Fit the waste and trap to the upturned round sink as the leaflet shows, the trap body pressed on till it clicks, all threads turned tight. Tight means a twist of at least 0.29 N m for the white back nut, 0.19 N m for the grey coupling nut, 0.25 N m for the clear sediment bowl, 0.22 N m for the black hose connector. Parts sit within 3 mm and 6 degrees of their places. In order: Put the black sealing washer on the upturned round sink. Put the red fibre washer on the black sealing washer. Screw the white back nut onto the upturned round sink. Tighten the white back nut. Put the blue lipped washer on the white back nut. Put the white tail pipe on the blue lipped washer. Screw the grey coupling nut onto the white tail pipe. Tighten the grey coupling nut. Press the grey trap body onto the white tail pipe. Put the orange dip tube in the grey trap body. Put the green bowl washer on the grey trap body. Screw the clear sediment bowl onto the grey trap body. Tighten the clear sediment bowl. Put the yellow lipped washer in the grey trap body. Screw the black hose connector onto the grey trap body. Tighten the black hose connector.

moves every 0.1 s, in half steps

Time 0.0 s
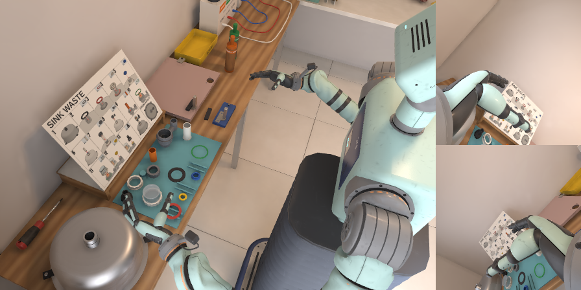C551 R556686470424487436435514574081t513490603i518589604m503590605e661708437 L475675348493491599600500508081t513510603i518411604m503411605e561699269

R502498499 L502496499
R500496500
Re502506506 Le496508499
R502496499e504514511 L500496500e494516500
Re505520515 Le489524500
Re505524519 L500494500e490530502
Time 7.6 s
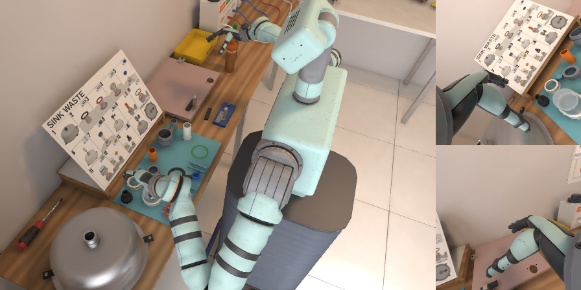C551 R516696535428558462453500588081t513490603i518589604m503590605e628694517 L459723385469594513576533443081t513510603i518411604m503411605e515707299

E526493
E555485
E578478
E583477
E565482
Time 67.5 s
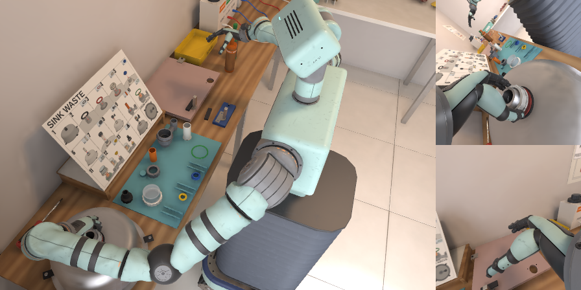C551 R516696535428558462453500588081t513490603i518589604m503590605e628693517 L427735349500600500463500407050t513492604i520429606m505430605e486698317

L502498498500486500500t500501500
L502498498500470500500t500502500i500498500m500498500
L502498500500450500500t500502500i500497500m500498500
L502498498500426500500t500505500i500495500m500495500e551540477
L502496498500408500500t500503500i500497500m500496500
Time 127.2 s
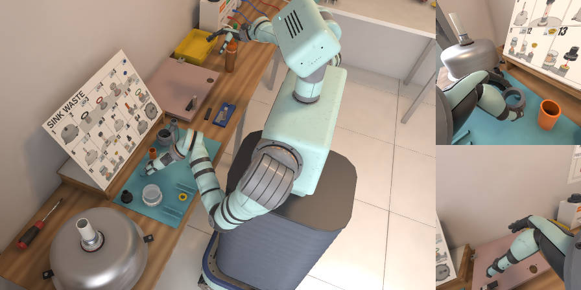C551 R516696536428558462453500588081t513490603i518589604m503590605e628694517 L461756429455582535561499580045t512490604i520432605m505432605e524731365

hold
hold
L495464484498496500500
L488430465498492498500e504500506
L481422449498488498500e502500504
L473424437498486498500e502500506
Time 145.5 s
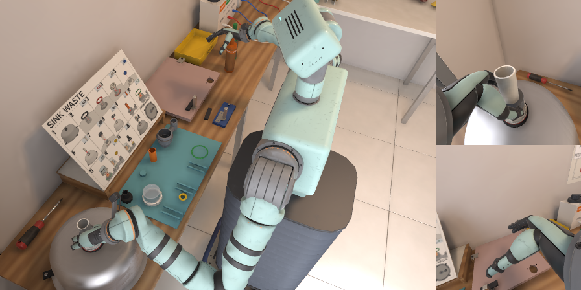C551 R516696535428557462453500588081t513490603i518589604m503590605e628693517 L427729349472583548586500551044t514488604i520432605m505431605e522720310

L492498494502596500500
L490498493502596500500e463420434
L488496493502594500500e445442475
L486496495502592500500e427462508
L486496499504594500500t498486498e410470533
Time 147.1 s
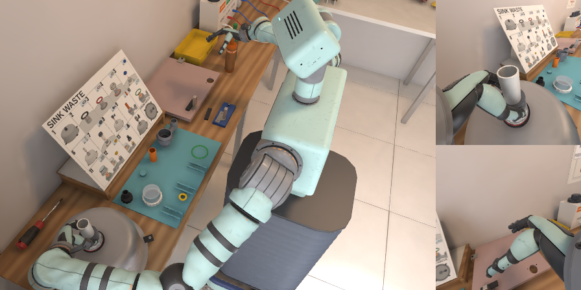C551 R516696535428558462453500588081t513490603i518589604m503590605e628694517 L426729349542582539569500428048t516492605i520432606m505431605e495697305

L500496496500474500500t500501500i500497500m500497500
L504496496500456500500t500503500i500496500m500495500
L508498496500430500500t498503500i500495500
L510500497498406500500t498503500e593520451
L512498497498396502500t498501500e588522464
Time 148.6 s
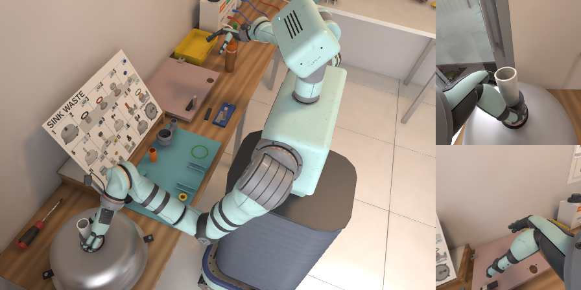C551 R516696536428558462453500588081t513490603i518589604m503590605e628693517 L427729348443582489478498598057t513495605i520426606m505426605e510728359

L501496512496424498500e454444624
L502498508498452496500e468456584
Le486478537
L502498500498496500500
hold
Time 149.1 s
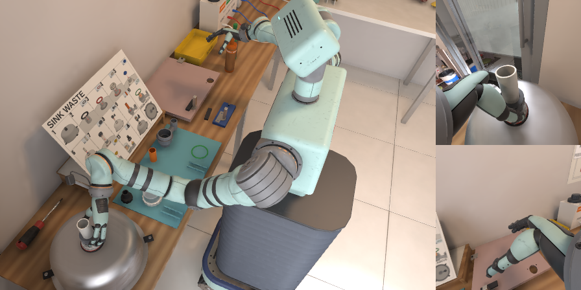C551 R516696536428558462453500588081t513490603i518589604m503590605e628693517 L427729349452582468444500583057t513496605i520426606m505426605e504719377

hold
Lm500501500
Lt500496500i500503500m500505500
hold
Lt500496500i500503500m500505500
Lt500496500i500504500m500499500
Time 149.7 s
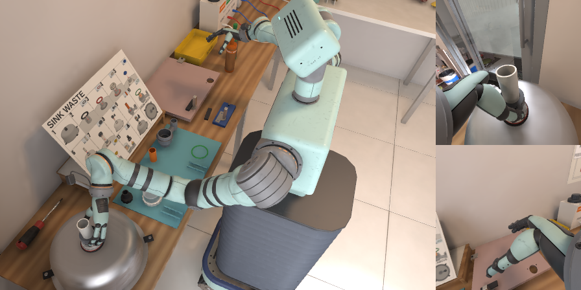C551 R516696536428558462453500588081t513490603i518589604m503590605e628693517 L427729349452582467444500583050t513492605i520429606m505429605e504719377

Lt500496500m500499500
Lt500496500i500504500
Lt500496500i499499500
Li499502500m500502500
Lt500492499i499505499m500505499
Lt501488498i499508499m500508499
L502496496500516500500m500507499
L502496494500540500500t501487498i500509499m500508499e525536443
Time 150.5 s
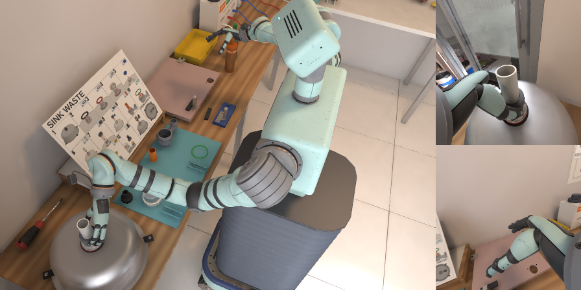C551 R516696536428558462453500588081t513490603i518589604m503590605e628693517 L427729349450582472451500587045t513488604i520430605m505430605e505721376

L502496492502564500500t500487498
L503498488502582500500e546546380
L501498488500592500500e547534356
L501498488500596500500e546516354
L499498490500598500500e542496350
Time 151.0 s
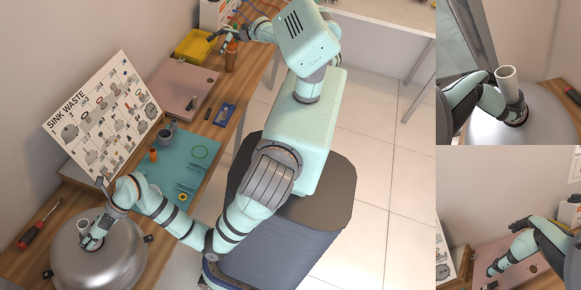C551 R516696535428557462453500588081t513490603i518589604m503590605e628693517 L427729349444582512521500598045t512489604i520432605m505431605e517730343

L497498490500596500500e532472341
L495498490502596500500
L494498492502598500500
L492498494502596500500t501485498i499506500m500505499
L492498494502596498500e483412403
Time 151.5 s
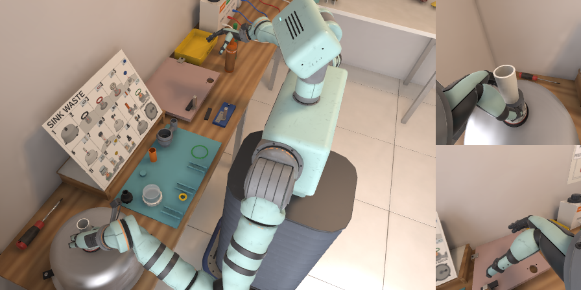C551 R516696535428557462453500588081t513490603i518589604m503590605e628694517 L427729349481583553594499534045t513488604i520432605m505430605e522716304

L490498493502596498500e465420436
L488498495502594500500e445440471
L486496497504592500500e428462506
L486496499504594500500e412472534
L488494501504586502500e409472547
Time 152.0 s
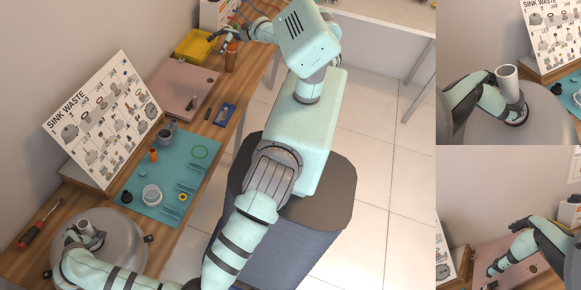C551 R516696535428558462453500588081t513490603i518589604m503590605e628694517 L427729348531582549585499448045t514489604i520432605m505431605e506701299

L490494501502572502500e417470550
L492492502500546502500
L494492500500518500500
Lt497485498m500504500
hold
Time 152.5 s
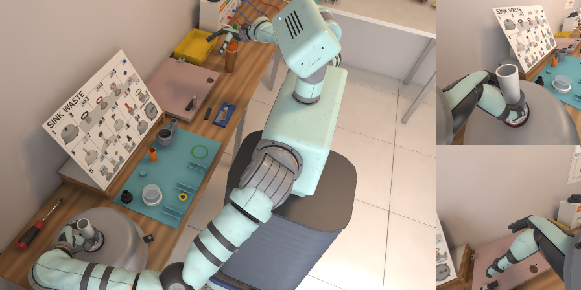C551 R516696535428558462453500588081t513490603i518589604m503590605e628693517 L427729349543582539567500426045t515490604i520433605m505432605e494697306

Lt497486499i500504500
Lt499494500i500502500m500502500
L496494498500498500500t501500500i500499500m500500499
L498494498500492500500t501501500m500499500
L498494498500488500500t500501500i500498500m500498500
L500496498500474500500t500501500i500497500m500497500
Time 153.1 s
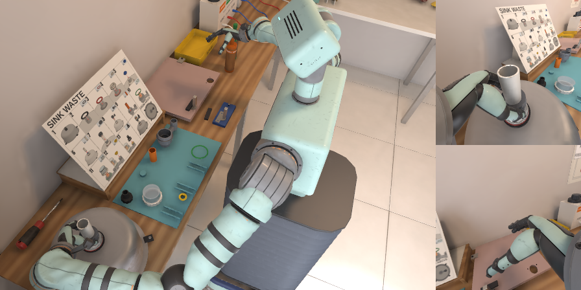C551 R515696535428558462453500588081t513490603i518589604m503590605e628693517 L426729348541582541571500430049t515493605i520432606m505431605e495697305

L504496496500456500500t500502500i500495500m500495500
L508498494498432500500t499503500i500495500
L510500495498408500500t499502500e593522451
L512498499500396502500t498501500e590526465
L514496503502394502500e572542496
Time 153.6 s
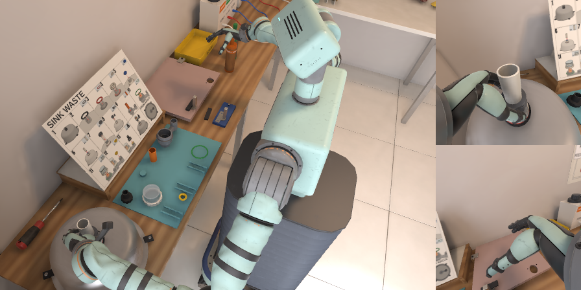C551 R516696535428558462453500588081t513490603i518589604m503590605e628694517 L426730348511583555599498483057t514496605i520426606m505426605e515702294

L512496505502394502500t499499500e548570538
L508496504500390502500e524592583
L504496504498388502500e500600624
L504494506498390502500
L504496508498390502500
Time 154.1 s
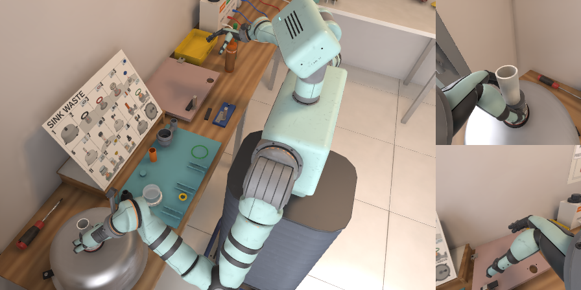C551 R516696535428558462453500588081t513490603i518589604m503590605e628693517 L427729348458582539566499575057t513496605i520426606m505426605e520725319

L503498510498388500500
L503498512498388498500e450506692
L501498512496390498500
L501498512496404498500
L501496512496424498500e454446624
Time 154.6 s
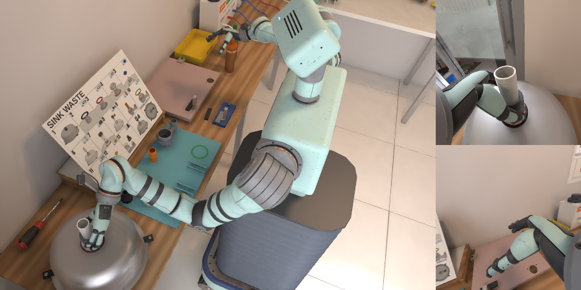C551 R516696536428558462453500588081t513490603i518589604m503590605e628693517 L427729349446582479462498593057t513495605i520426606m505426605e508725366

L502498508498454496500e470456583
L502498504498482496500e488478537
hold
hold
Lm500501501
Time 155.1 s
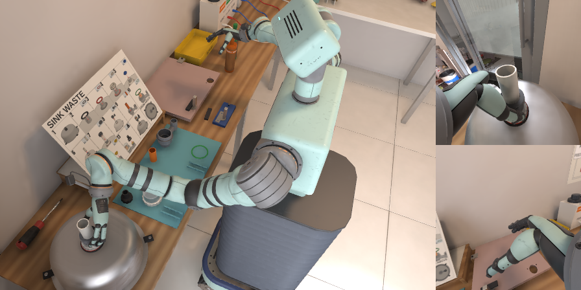C551 R516696536428558462453500588081t513490603i518589604m503590605e628693517 L427729349453582468443500583057t513495605i520426606m505426605e504719377

Lt500496500i500504500m500505501
Lm500505500
Li500504500m500505500
Lt500496500i500504500m500500499
Li500504500
Lt500497500i499500500
Lt500496500
hold
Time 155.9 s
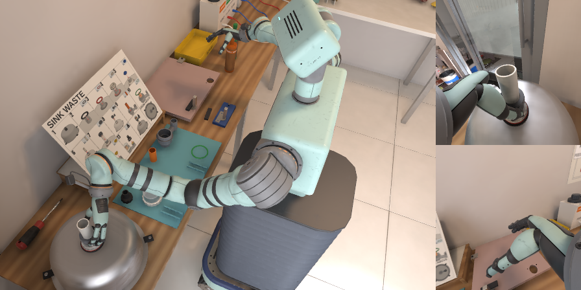C551 R516696536428558462453500588081t513490603i518589604m503590605e628693517 L427729349453582468444500583048t513489605i520429606m505428605e504719377

Lt500501500
L502498498t500496499i500503500m500503500
Lt500491499i500506500m500506500
Lt501487498i500507499m500507499
L502498496500516502500
L502498494500540502500t501486498i499508499m500508499e527536443
L503498490502564500500t500487498
L503498488502582500500e546546380
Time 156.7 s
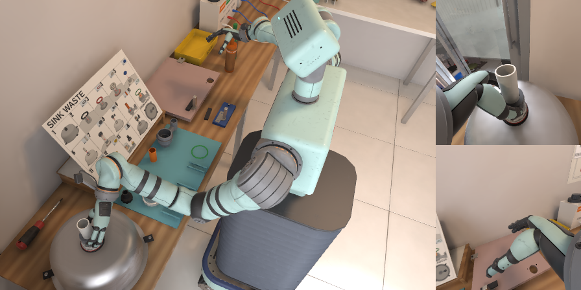C551 R516696536428557462453500588081t513490603i518589604m503590605e628693517 L427729349446582482469500595045t513487604i520431605m505430605e509726366

L501498488500592500500m500507499e548534354
L501500488500596500500e546516352
L499498490502598500500
L497498490500598500500
L495498490500596500500
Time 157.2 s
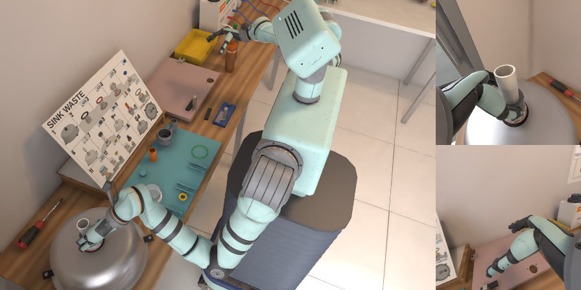C551 R516696535428557462453500588081t513490603i518589604m503590605e628693517 L427729349452582531555500584044t513488604i520432605m505431605e521728326

L494498492502596500500
L492500492502596498500
L492500494502596498500
L490498493502596500500
L488498493504594500500e447438471
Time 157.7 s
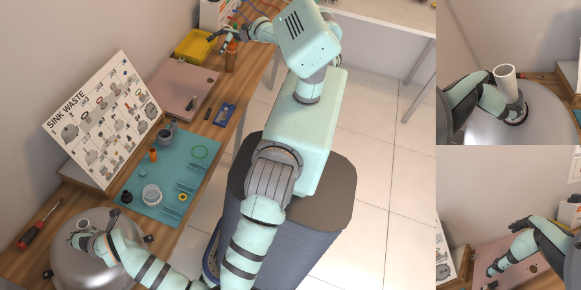C551 R516696535428557462453500588081t513490603i518589604m503590605e628694517 L427730349492583555599499516044t514488604i520431605m505430605e518706296

L486498495504592500500e429466510
L488496499502594500500e412474536
L488494501502586502500t497485498i499504500m500505500
L490494501502572502500
L492494500502546500500
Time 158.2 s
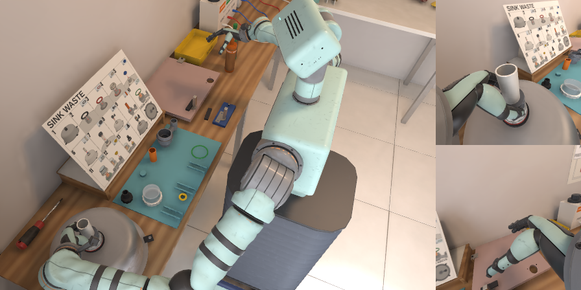C551 R516696535428558462453500588081t513490603i518589604m503590605e628693517 L427730349539582542574500432045t515489605i520433605m505432605e497698304

L494494500500520500500
hold
hold
L496496498500498500500t496486498i500503500m500503499
L496496498500496500500t498494500i500502500m500502500
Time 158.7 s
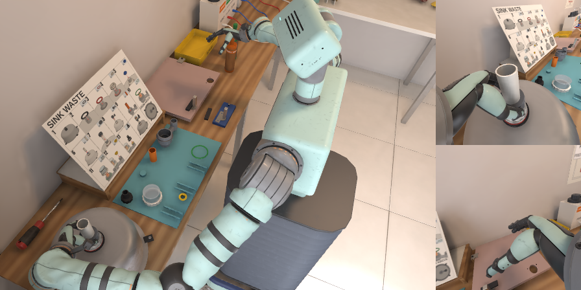C551 R516696535428558462453500588081t513490603i518589604m503590605e628693517 L427730349543582539567500426045t515489605i520432605m505432605e494697306

L496494498500492500500t500501500i500499500m500499500
L496496498500484500500t500501500
L498496496500468500500t500501500i500498500m500498500
L504496496500450500500t500501500i500497500m500497500
L508498494500424500500t500502500i500495500m500496500e585522452
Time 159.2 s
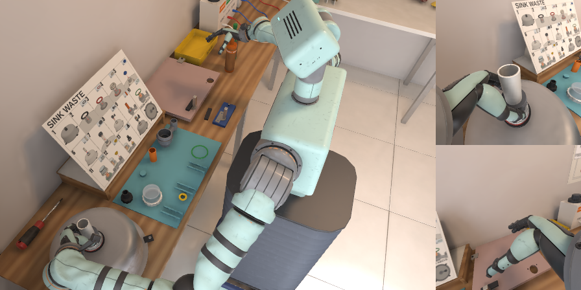C551 R515696535428558462453500588081t513490603i518589604m503590605e628693517 L426730348529582549588498452052t514494605i520430605m505429605e502699300

L512498495500402502500t499503500m500496500e595522453
L514498499500394502500t499502500i500497500e586524470
L514496505500394502500e564548507
L510496506500394502500t499500500e539580552
L506496504500390502500e517598595
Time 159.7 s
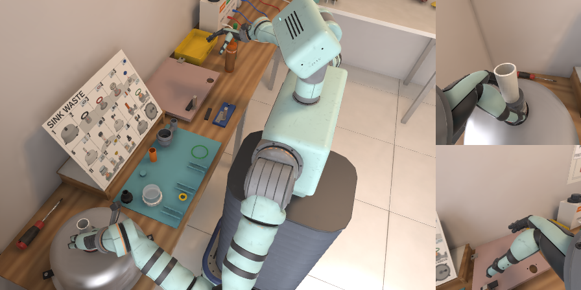C551 R516696535428558462453500588081t513490603i518589604m503590605e628694517 L428730349480582553593498538057t514496605i520426605m505426605e521711299

L504496504500388502500
L504496506498388502500
L504496508496388500500
L503496510496390500500
L501498512496390498500e448498686
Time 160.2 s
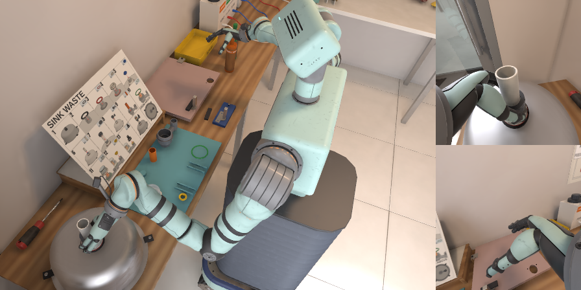C551 R516696536428558462453500588081t513490603i518589604m503590605e628693517 L427729348442582503503498600057t513496605i520426605m505426605e516730343

L501498512498394498500e443468673
L501498512496410498500
L501498510496430498500e456446614
L502498506498462498500e474462569
L502498504498488498500
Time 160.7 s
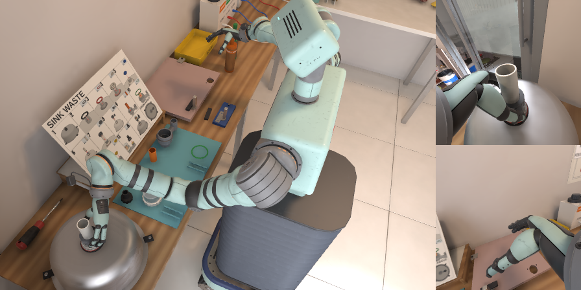C551 R516696536428558462453500588081t513490603i518589604m503590605e628693517 L427729349452582468444499583057t513496605i520426605m505426605e504720376

hold
hold
Lt500498500i500503500m500503500
Lt500496500i500505500m500505500
hold
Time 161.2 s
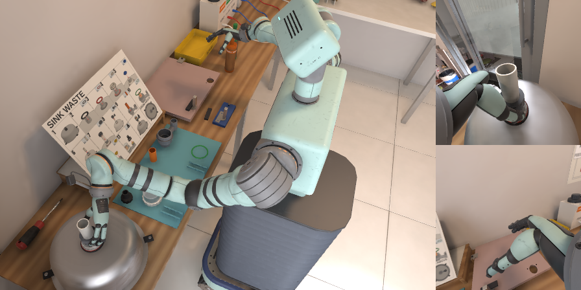C551 R516696536428558462453500588081t513490603i518589604m503590605e628693517 L427729350453582467444500583054t513495605i520428605m505428605e504720377

Lt499496500i500501500m500502500
Lt499496500i500499500m500499500
Li500499500m500499500
Lt500496500
Lt500496500
Lt500496500
Lt500500499m500501500
Lt500495499i500503500m500504499
Lt501490499i500506500m500506499
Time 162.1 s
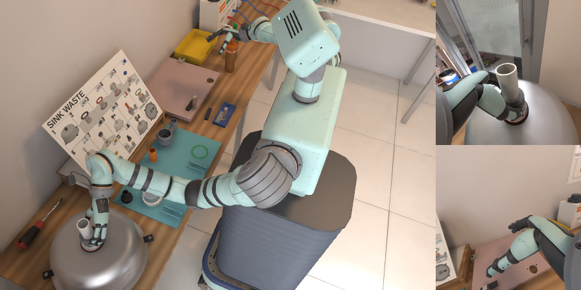C551 R516696536428558462453500588081t513490603i518589604m503590605e628693517 L427729350453582467444500583048t513488604i520428605m505428605e504720377

L502496496500504500500t501487499i499507500m500507499
L502496494500522500500e514522467
L502496492502546500500t501486498i499507499m500507499
L503498488502570500500e543546402
L503498486500588500500e549544368
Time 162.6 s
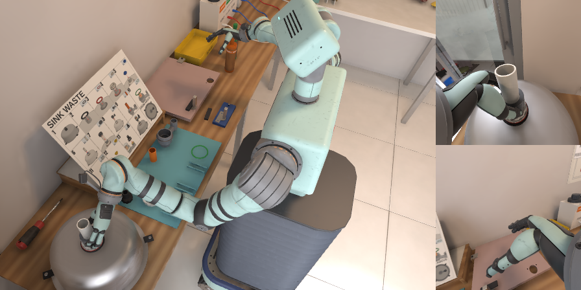C551 R516696536428557462453500588081t513490603i518589604m503590605e628693517 L427729349444582490481500598045t512488605i519430605m505430605e510727364

L501498488500596500500e548528354
L499498488500596500500e546510354
L497498488502596500500e538488348
L495498490502598500500e530464337
L494498492502598500500e520442341
